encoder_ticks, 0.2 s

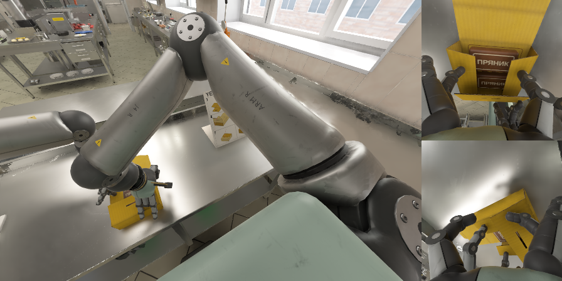R joints 116 -9 -116 110 -68 4 55, 435 40 81, 27 -14 -95, -82 48 -30, 49, tips 0 -36 131, 23 101 131, 0 31 132, -23 102 129. L joints 108 26 -118 104 -69 17 -105, 491 132 70, -10 0 -99, 0 -100 0, 97, tips 0 58 145, 23 -99 132, 0 -57 147, -23 -101 131. Torso joints 729. Base. Camera 125 -36 605, 59 -32 -74, -48 -88 0
3368,1947,727,3295,1275,2095,2676,49,0,-36,131,23,101,131,0,31,132,-23,102,129,3278,2346,708,3227,1268,2238,855,97,0,58,145,23,-99,132,0,-57,147,-23,-101,131,729,0,0,2048

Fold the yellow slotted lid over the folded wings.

3362,1940,715,3313,1281,2046,2694,50,0,-36,132,23,103,129,0,33,134,-23,102,130,3276,2347,708,3227,1269,2237,854,96,0,57,145,23,-99,132,0,-56,147,-23,-101,131,729,0,0,2048
